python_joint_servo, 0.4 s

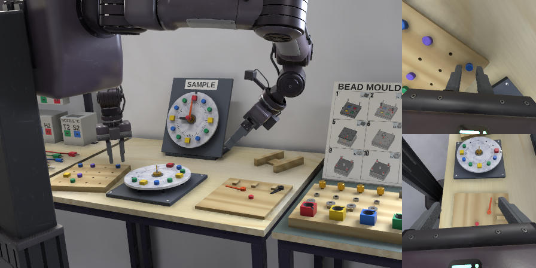R joints 81 60 -104 95 -60 37 13, 410 -188 189, -28 64 -72, 92 40 0, 110. L joints 76 65 -118 109 -52 -18 10, 347 306 50, 0 0 -100, 88 -47 0, 26. Torso joints 887. Base. Camera -530 -1083 571, 65 71 -27, 73 -68 -7
right.servo_j([1.416, 1.053, -1.809, 1.657, -1.043, 0.647, 0.233])
right.gripper.move(0.110)
left.servo_j([1.326, 1.143, -2.064, 1.900, -0.908, -0.314, 0.182])
left.gripper.move(0.026)
torso.move(0.887)
base.move(0.000, 0.000, 0.000)

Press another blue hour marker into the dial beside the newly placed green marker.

right.servo_j([1.416, 1.054, -1.808, 1.658, -1.043, 0.647, 0.233])
left.servo_j([1.290, 1.115, -2.070, 1.860, -0.865, -0.319, 0.167])
